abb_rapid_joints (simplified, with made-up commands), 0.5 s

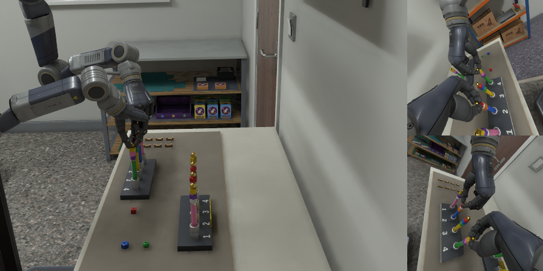R joints 48 3 -56 103 28 -78 -43, 412 -83 938, 0 1 -100, 62 79 0, 5, tips 15 37 124, 24 56 125, 6 58 126, -10 40 60, -21 39 54. L joints 30 11 -49 97 35 -77 -45, 412 29 938, 1 0 -100, -39 92 0, 3, tips 16 -37 124, 24 -53 125, 5 -58 125, -10 -40 60, -21 -40 54. Torso joints 729. Base. Camera 631 -1271 1462, -1 92 -39, 100 0 -3
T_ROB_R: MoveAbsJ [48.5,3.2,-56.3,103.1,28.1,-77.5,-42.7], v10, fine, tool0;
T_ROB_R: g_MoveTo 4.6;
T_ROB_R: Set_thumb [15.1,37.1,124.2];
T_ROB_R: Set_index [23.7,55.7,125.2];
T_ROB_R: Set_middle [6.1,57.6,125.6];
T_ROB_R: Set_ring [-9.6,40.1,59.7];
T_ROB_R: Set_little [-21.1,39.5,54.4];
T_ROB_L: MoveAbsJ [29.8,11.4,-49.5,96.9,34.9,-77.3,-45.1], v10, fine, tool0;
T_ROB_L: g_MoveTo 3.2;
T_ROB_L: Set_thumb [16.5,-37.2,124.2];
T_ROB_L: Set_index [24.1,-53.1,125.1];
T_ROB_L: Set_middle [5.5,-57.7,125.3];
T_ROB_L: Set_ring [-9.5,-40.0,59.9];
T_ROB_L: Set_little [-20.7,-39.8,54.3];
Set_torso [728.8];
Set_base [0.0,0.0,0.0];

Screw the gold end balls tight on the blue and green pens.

T_ROB_R: MoveAbsJ [54.9,-16.2,-70.4,108.2,-24.0,-66.2,13.6], v200, fine, tool0;
T_ROB_R: g_MoveTo 0.0;
T_ROB_R: Set_thumb [16.3,50.8,119.3];
T_ROB_R: Set_index [22.5,50.0,123.3];
T_ROB_R: Set_middle [5.3,49.8,121.5];
T_ROB_R: Set_ring [-9.6,41.1,56.7];
T_ROB_R: Set_little [-21.1,40.5,52.4];
T_ROB_L: MoveAbsJ [18.8,35.4,-52.5,72.9,64.5,-94.5,-86.5], v200, fine, tool0;
T_ROB_L: g_MoveTo 0.0;
T_ROB_L: Set_thumb [14.4,-50.1,119.2];
T_ROB_L: Set_index [22.8,-48.3,123.3];
T_ROB_L: Set_middle [5.5,-49.7,121.3];
T_ROB_L: Set_ring [-10.4,-41.6,56.6];
T_ROB_L: Set_little [-21.0,-40.8,51.5];
Set_torso [729.6];
Set_base [-0.1,0.2,0.0];
